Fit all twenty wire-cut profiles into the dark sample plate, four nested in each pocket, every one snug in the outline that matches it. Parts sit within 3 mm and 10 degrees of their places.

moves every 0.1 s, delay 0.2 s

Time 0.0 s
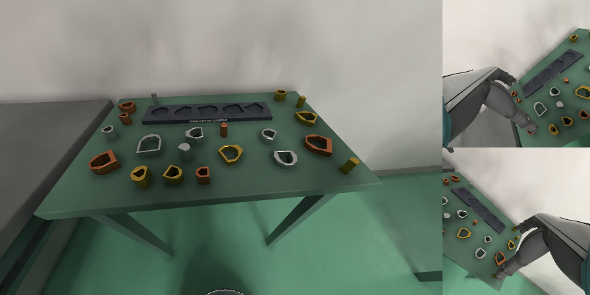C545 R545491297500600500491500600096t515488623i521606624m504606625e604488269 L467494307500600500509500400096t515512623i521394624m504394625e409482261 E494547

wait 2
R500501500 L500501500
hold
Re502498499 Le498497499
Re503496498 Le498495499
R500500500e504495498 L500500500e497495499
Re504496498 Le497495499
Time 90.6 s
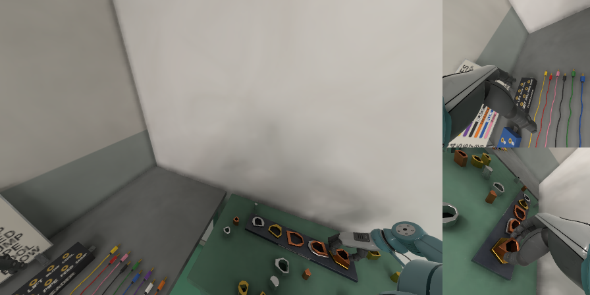C528 R617657320500600503417499556035t516520625i524571625m506570626e621579248 L383606280500600500541500409096t515512623i521394624m504394625e370542190 E475530

R500501501500499500500
Rt500522494i498489497m500489496
R500500500
hold
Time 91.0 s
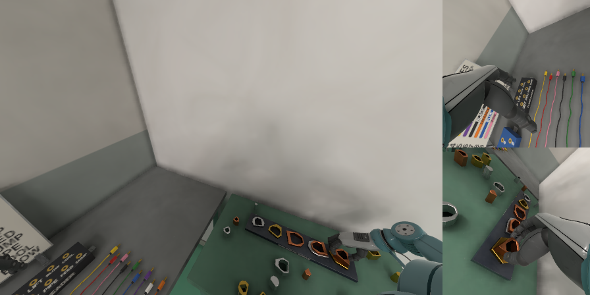C528 R617658320500600503416499555035t516520625i524571625m506570626e620579248 L383606280500600500541500409096t515512623i521394624m504394625e370542190 E475530

R500500500500501500500
hold
hold
hold
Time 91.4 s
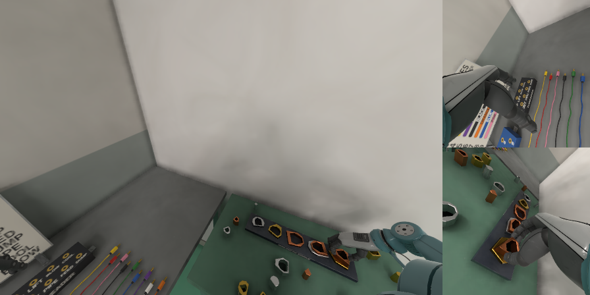C528 R617658320500600503417499555035t515520624i523570625m506570626e620579248 L383606280500600500541500409096t515512623i521394624m504394625e370542190 E475530

R500503500
R500505500
R500505500
R500504500
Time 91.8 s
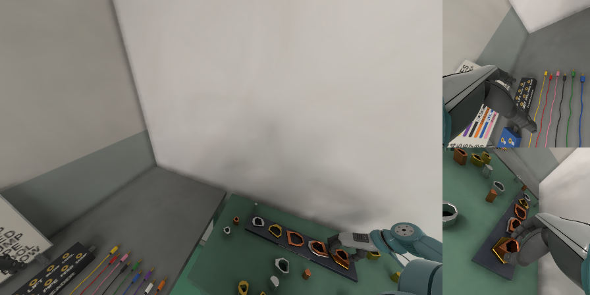C528 R617659320500600503417499555035t515520624i523570625m506570626e620579248 L383606280500600500541500409096t515512623i521394624m504394625e370542190 E475530

hold
hold
Rt501517497i499492499m500492498
R500499500t500506499i500497499m500497499
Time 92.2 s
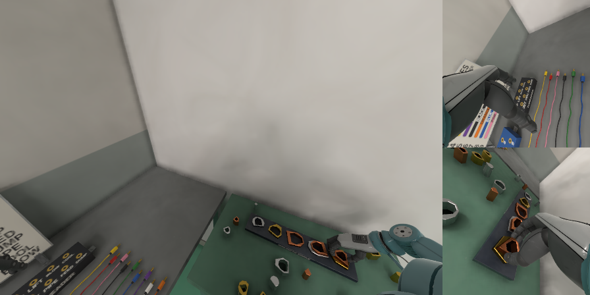C528 R617660320500600503417499555035t515520624i523570625m506570626e620580249 L383606280500600500541500409096t515512623i521394624m504394625e370542190 E475530

Rt500499500i500501500m500501500
Rt500499500
Rt500498500i500502500m500502500
Rt500498500i500502500m500502500
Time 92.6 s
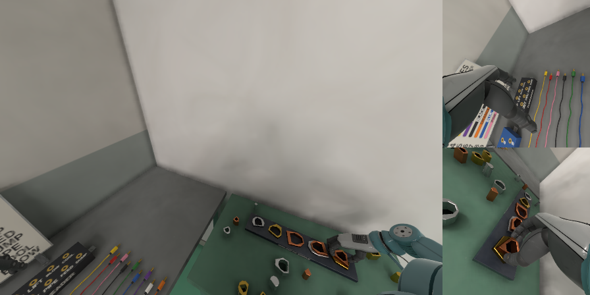C528 R617660320500600503417499555039t515518624i523572625m507571626e620580249 L383606280500600500541500409096t515512623i521394624m504394625e370542190 E475530

Rt500495500i500505500m500507500
Rt500497500i500505500
Rt500499500
hold
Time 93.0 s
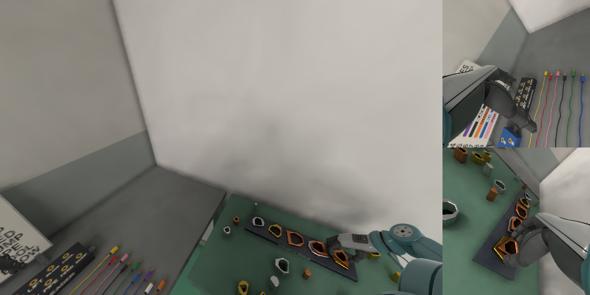C528 R617660320500600503417499555048t515514624i523576625m507577626e620580249 L383606280500600500541500409096t515512623i521394624m504394625e370542190 E475530

R500497500t500497500i500505500m500505499
R500492500500499500500t500496500i500506500
R498488498500495500500
R496487493500488500500
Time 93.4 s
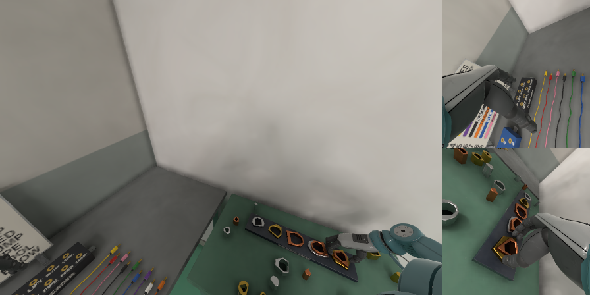C528 R617658320500600503416499555055t515512624i523582625m507582625e620579248 L383606280500600500541500409096t515512623i521394624m504394625e370542190 E475530

R494488487500479500500
R492492482500470500500e506489508
R490495479499463499500
R488498477499460499500
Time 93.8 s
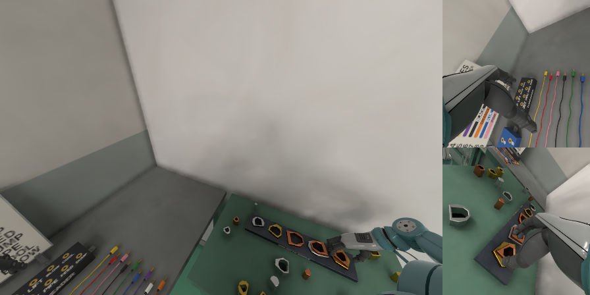C528 R615654315500600503404499529058t515511624i523584625m507583625e622576249 L383606280500600500541500409096t515512623i521394624m504394625e370542190 E475530

R488499476499459500500
R488500475499458500500
R487500475499458499500
R488500476499458499500e501496508
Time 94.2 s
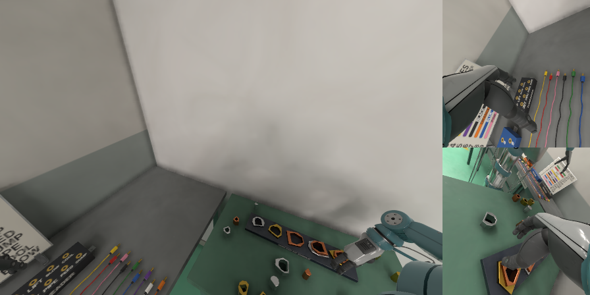C528 R610653307499600503402500478058t515511624i523584625m507583625e624573253 L383606280500600500541500409096t515512623i521394624m504394625e370542190 E475530

R488500476499458499500
R488500476499458500500e501497506
R488501477499460500500e500500503
R489502479499464499500
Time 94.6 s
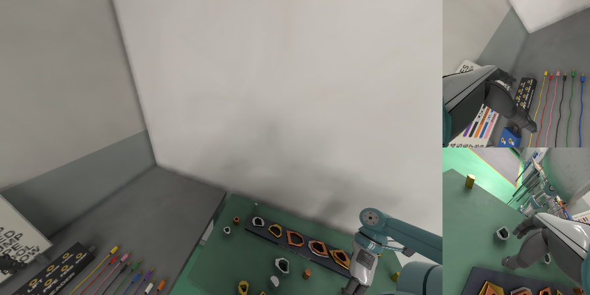C528 R604653295499600501440501420058t515511624i523584625m507583625e625570257 L383606280500600500541500409096t515512623i521394624m504394625e370542190 E475530

R491504483499470499500
R493505487499478500500
R496505492499487500500
R498505496500494500500
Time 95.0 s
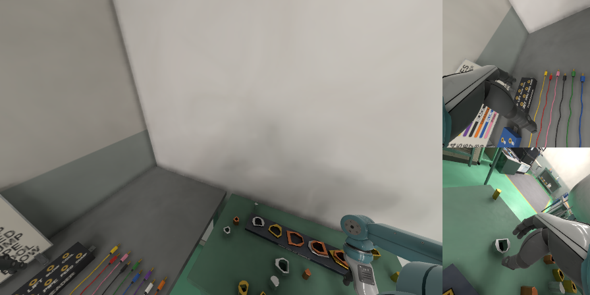C528 R601654288500600500477500403058t515511624i523584625m507583625e625569259 L383606280500600500541500409096t515512623i521394624m504394625e370542190 E475530

R499504499500498500500
R500502500500499500500
R500500500
hold
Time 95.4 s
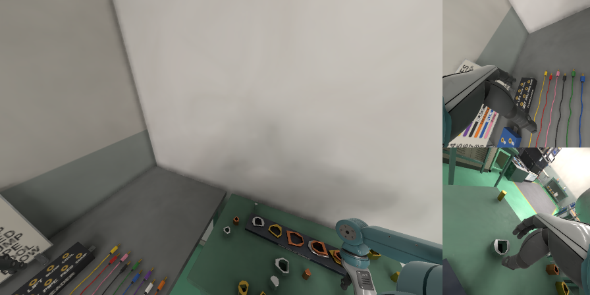C528 R600656287500600500486500401058t515511624i523584625m507583625e625569260 L383606280500600500541500409096t515512623i521394624m504394625e370542190 E475530

hold
R504507499t500504500i500497500m500498500
R508514499t500506500i500495500m500495500
R507517499t500506500
R504515500t500505500i500495500m500495500
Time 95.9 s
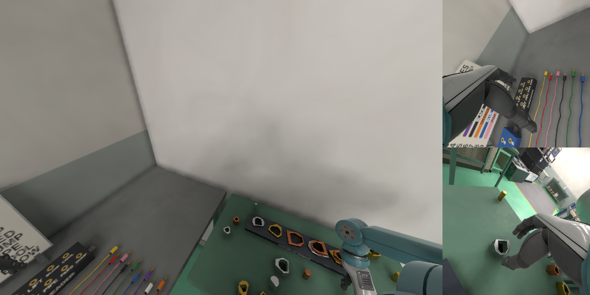C528 R601658287500600500486500401055t515512624i523582625m507582625e624570261 L383606280500600500541500409096t515512623i521394624m504394625e370542190 E475530

R501509500t500504500i500495500m500495500
R500503500t500504500i500495500m500495500
Rt500504500i500495500m500496500
Rt500499500i500495500m500496500
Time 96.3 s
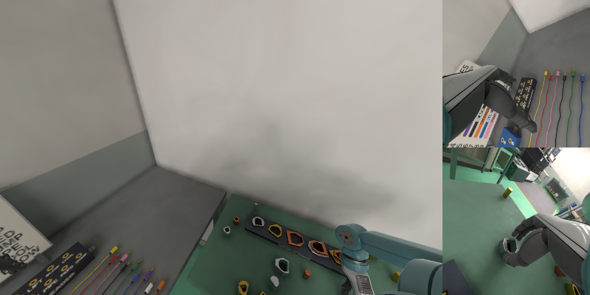C528 R602663286500600500486500401044t515518624i523577625m507576625e623572261 L383606280500600500541500409096t515512623i521394624m504394625e370542190 E475530

Ri500495500m500501500
Ri500495500m500501500
Ri500495500
Ri500495500
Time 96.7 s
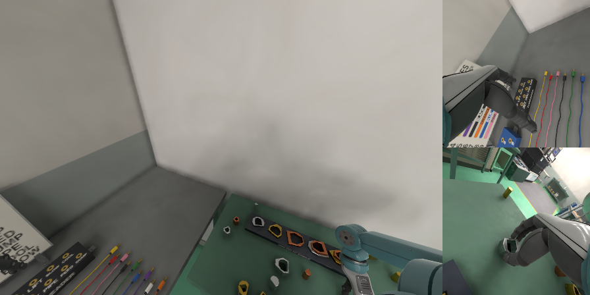C528 R602663286500600500486500401039t515518625i523570625m507574625e623572261 L383606280500600500541500409096t515512623i521394624m504394625e370542190 E475530

Rt501505499i500499499m500498499
Rt501511499i500497499m500495499
Rt501511498
Rt501511498i499495499m500495499
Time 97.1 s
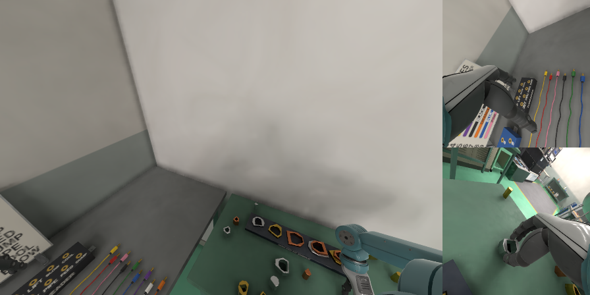C528 R602663286500600500486500401038t515517624i524567626m507574625e623572261 L383606280500600500541500409096t515512623i521394624m504394625e370542190 E475530

Rt501512498i499493499m500494499
Rt501514497i499492498m500493498
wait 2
R500495501
R499489502500501500500
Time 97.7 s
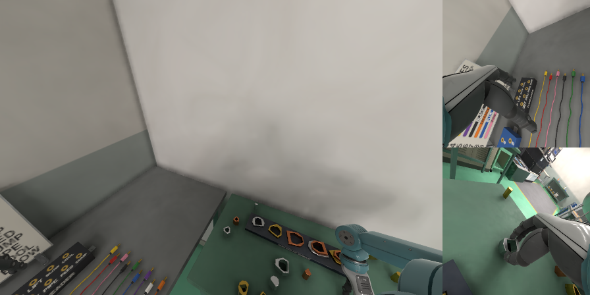C528 R602663286500600500486500401034t515520624i524567625m507573625e623572261 L383606280500600500541500409096t515512623i521394624m504394625e370542190 E475530

R495480508500505500500
R489475516500510500500
R482477527500517500500t501516497m499493498
R475482537500523500500t501518497i498491498m499492498
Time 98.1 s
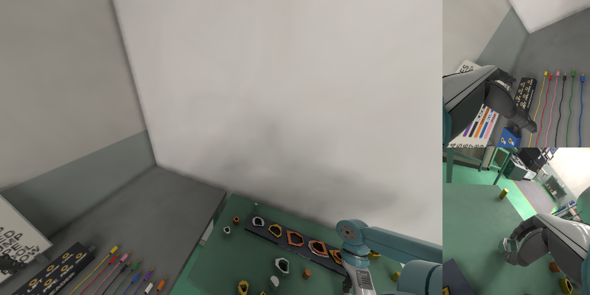C528 R601657289500600500481500402034t515520624i524567625m507573625e624570261 L383606280500600500541500409096t515512623i521394624m504394625e370542190 E475530

R472489543500527500500t501520495i498490497m500491497
R471495545500528500500
R470498545500528501500
R470499545500528501500
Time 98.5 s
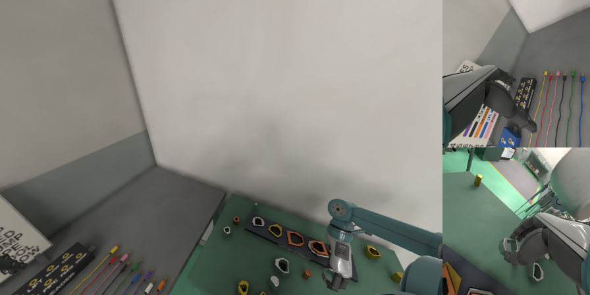C528 R591651304500600500450500414034t515521624i524567625m506573625e622573267 L383606280500600500541500409096t515512623i521394624m504394625e370542189 E475530

R470500545500528501500
R470500545501529500500
R470500544501528500500
R471501544501528500500
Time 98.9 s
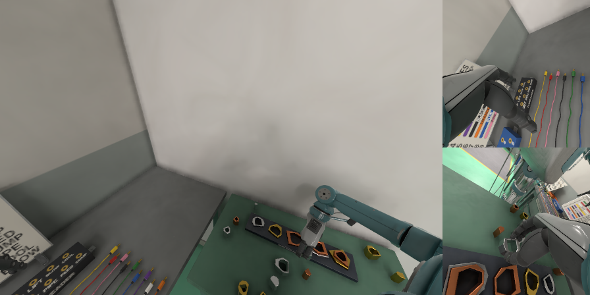C528 R577650326500600499416499445034t514521624i524567625m507573625e613583279 L383606280500600500541500409096t515512623i521394624m504394625e370542190 E475530

R474502540501525500500
R478503534501521500500
R484504525501516500500
R489505517501511500500
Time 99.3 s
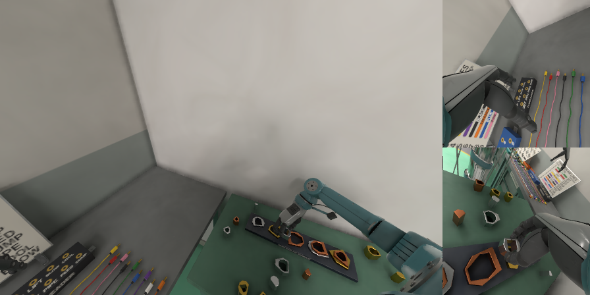C528 R566651343500600499402499478034t514521624i524567625m507573625e605589285 L383606280500600500541500409096t515512623i521394624m504394625e370542189 E475530

R494505509501506500500
R498504504
hold
R499500500
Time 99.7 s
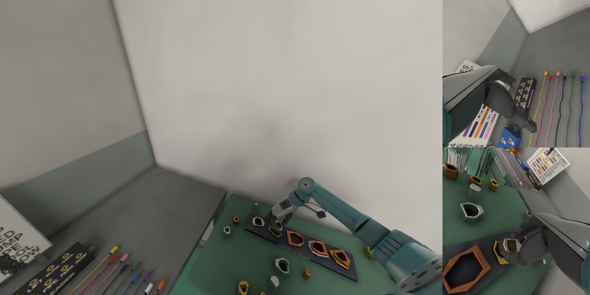C528 R563653348500600500401500489034t514521624i524567625m507573625e602591287 L383606280500600500541500409096t515512623i521394624m504394625e370542190 E475530

hold
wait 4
R500504500499501500500
R499508500499502500500
R499508500499502500500t503519496
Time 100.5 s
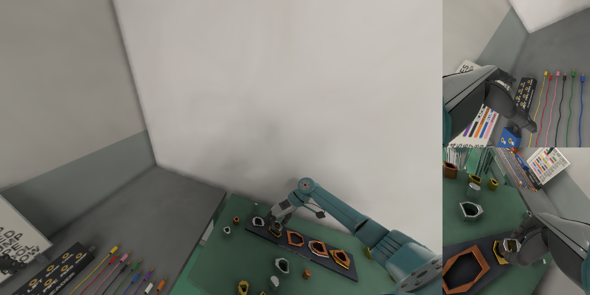C528 R563654348500600500401500489034t514521624i524567625m507573625e601591287 L383606280500600500541500409096t515512623i521394624m504394625e370542190 E475530

R500505501
R500502501500499500500
R500501500
R500501499500500500500
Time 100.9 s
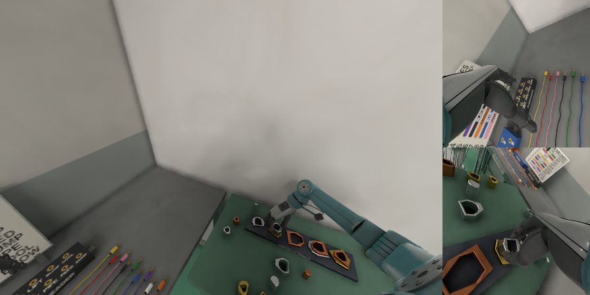C528 R563657348499600499400499490034t515521624i524567625m507572625e600592288 L383606280500600500541500409096t515512623i521394624m504394625e370542190 E475530

R500501499500502500500
hold
R501501500500500500500
R501501500500498500500
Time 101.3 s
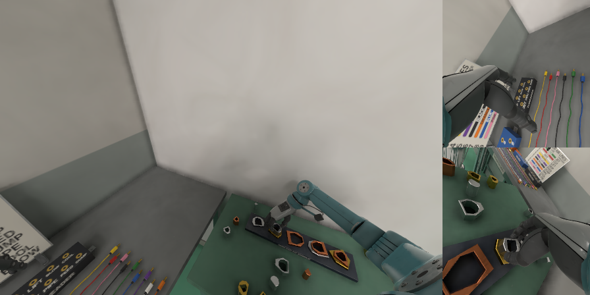C528 R563657348499600499400499492034t515521624i524567625m507572624e600593287 L383606280500600500541500409096t515512623i521394624m504394625e370542190 E475530

R500501501
hold
R499501500500501500500
hold
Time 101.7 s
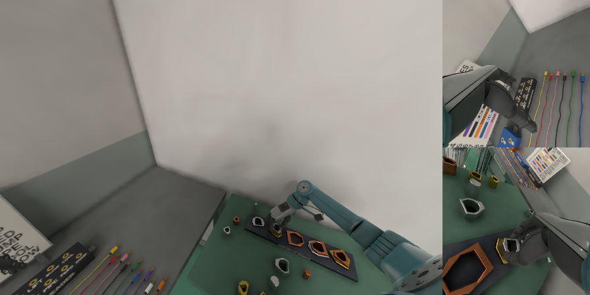C528 R563658348499600499401499490034t515521624i524567625m507572624e600593288 L383606280500600500541500409096t515512623i521394624m504394625e370542190 E475530

hold
R500499500
hold
hold
R500503500
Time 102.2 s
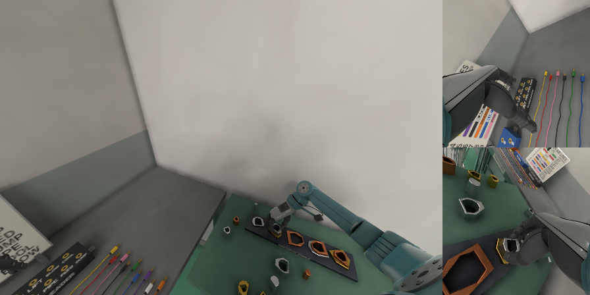C528 R563658348499600499400499491034t515521624i524567625m507572624e600593288 L383606280500600500541500409096t515512623i521394624m504394625e370542190 E475530

R500505500
R500505500
R500503500
hold
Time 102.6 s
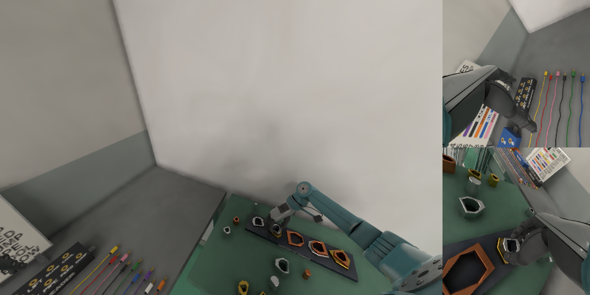C528 R563659348499600499400499491034t515521624i524567625m507572624e599593288 L383606280500600500541500409096t515512623i521394624m504394625e370542190 E475530

hold
R500500500
hold
Rt501520495
Rt500510498i499495499m500495499
R500499500t501500500i500499500m500499500
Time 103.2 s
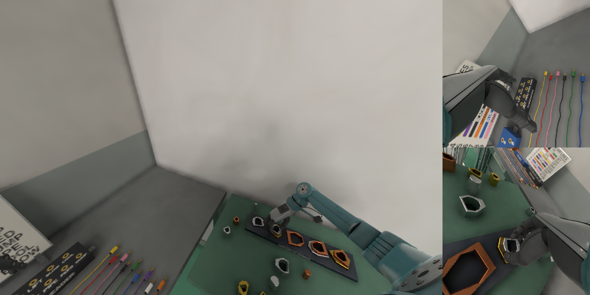C528 R563660348499600499400499491034t515521624i524567625m507572624e599594288 L383606280500600500541500409096t515512623i521394624m504394625e370542190 E475530

Rt500499500i500501500m500501500
Rt500499500i500502500m500502500
Rt500499500i500502500m500503500
Rt500498500i500503500m500503500
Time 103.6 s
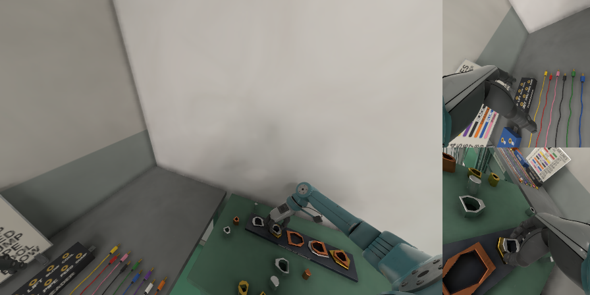C528 R563660348499600499400499491038t515518624i524568625m506574625e599594288 L383606280500600500541500409096t515512623i521394624m504394625e370542190 E475530

Rt500493500i500511500m500508500
Rt500495500i500511500m500505500
hold
hold
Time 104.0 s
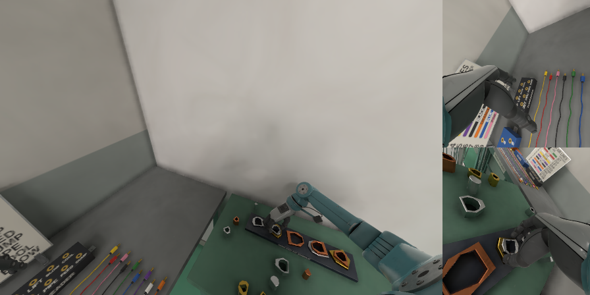C528 R563660348499600499400499491051t515513624i524578626m507581625e599594288 L383606280500600500541500409096t515512623i521394624m504394625e370542190 E475530

R500495500t500499500i500502500m500501500
R500490499500499500500t500495500i500505500m500505500
R499486493500495500500i500505500
R497486486500490500500
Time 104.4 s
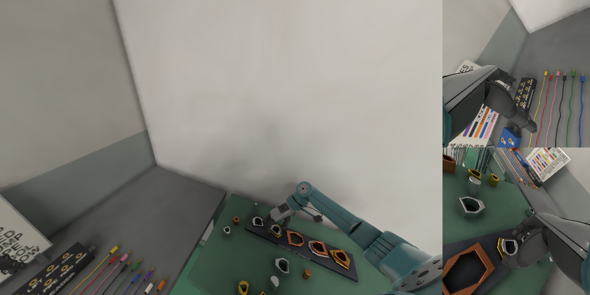C528 R563658348499600499400499491054t515512624i524581625m507581625e599593288 L383606280500600500541500409096t515512623i521394624m504394625e370542190 E475530

R495489475500483500500
R493493466500477500500
R492498458500472500500
R492500456500470500500
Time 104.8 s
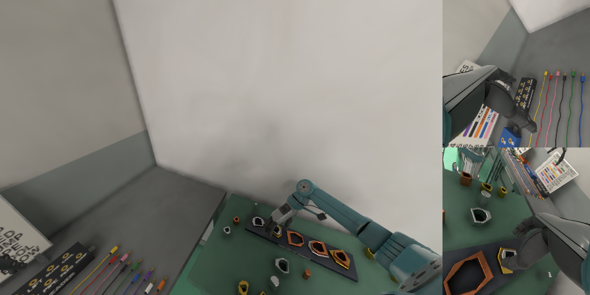C528 R561653340500600499404500472062t515508624i524585625m507585625e603591286 L383606280500600500541500409096t515512623i521394624m504394625e370542190 E475530

R493502460500472501500
R494503467500477500500
R496505476499483500500
R497506483499488500500
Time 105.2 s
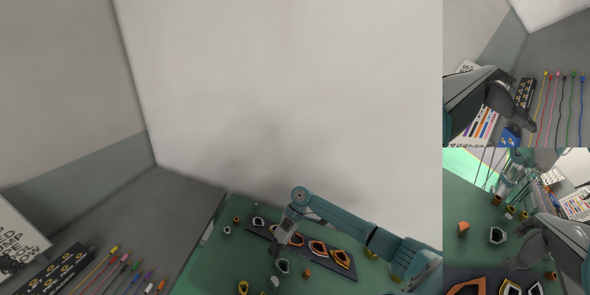C528 R557654322500600501425500434062t515508624i524585625m507586625e607589282 L383606280500600500541500409096t515512623i521394624m504394625e370542190 E475530

R498505491
R499504496500498500500
R499502499500499500500
hold
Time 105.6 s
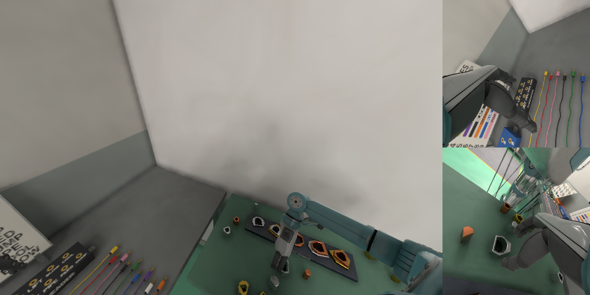C528 R557656317500600500433500426062t515508624i524585625m507586625e607590281 L383606280500600500541500409096t515512623i521394624m504394625e370542190 E475530

R500500501
hold
hold
R503507497t500506500i500495500m500495500
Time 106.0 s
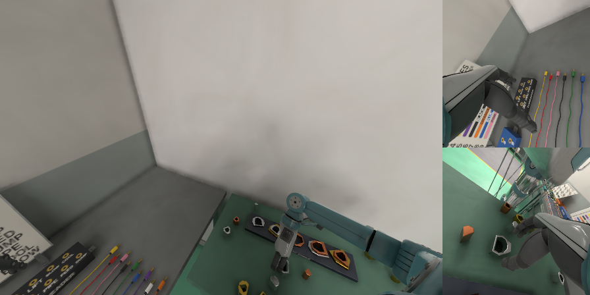C528 R556656317500600500433500426062t515508624i524585625m507586625e607590281 L383606280500600500541500409096t515512623i521394624m504394625e370542190 E475530

R506514494
R506517495t500506500i500495500m500495500
R503515498t500504500i500495500m500495500
R501510499t500504500i500495500m500495500
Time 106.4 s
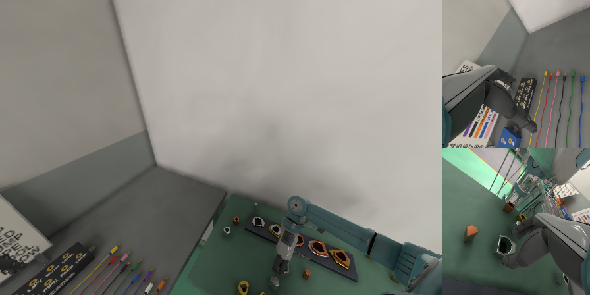C528 R558660316500600500433500426053t515513624i524581625m507581625e607591280 L383606280500600500541500409096t515512623i521394624m504394625e370542190 E475530

Rt500504500i500495500m500495500
R500500500t500504500i500495500m500496500
Rt500499500i500499500m500496500
Rm500496500
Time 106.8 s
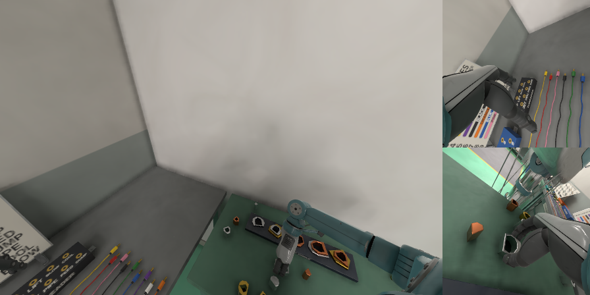C528 R558663315500600500433500426044t515516624i524576626m506575625e606592279 L383606280500600500541500409096t515512623i521394624m504394625e370542190 E475530

Rt500501500i500499500m500501500
Rt501510499i499495499m500498499
Rt501519497i499491498m500494498
Rt502523496i499489498m499490498
Rt502521496i499489498m499491498
Rt502521495i499488498m500490497
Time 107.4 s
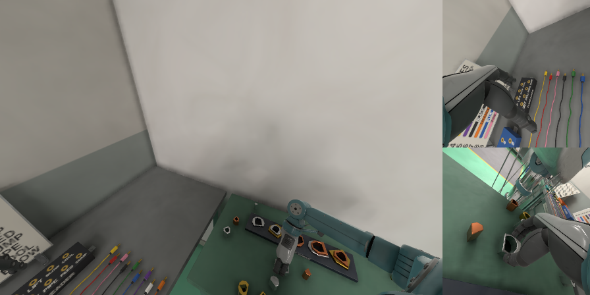C528 R558663315500600500433500426041t515518624i524574625m506573625e606592279 L383606280500600500541500409096t515512623i521394624m504394625e370542190 E475530

R500497500m500490497
R500492500500501500500
R502486502500506500500
R503482503500513500500
